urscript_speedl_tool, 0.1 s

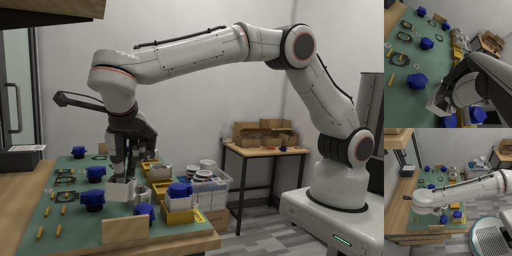R -161 265 642, 0 100 -1, 4 1 100, 0, tips 21 55 176, 33 76 178, 8 75 177, -13 57 86, -29 57 77. Base. Camera 380, 1 19 98, 100 -5 0

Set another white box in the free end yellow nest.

speedl(in_tool([-0.139, 0.164, -0.006, -0.02, 0.00, -0.58]), a=5)
rq_move(255)
set_thumb([0.000, 0.000, 0.000])
set_index([0.000, 0.000, 0.000])
set_middle([0.000, 0.000, 0.000])
set_ring([0.000, 0.000, 0.000])
set_little([0.000, 0.000, 0.000])
set_base([0.000, 0.000, 0.00])
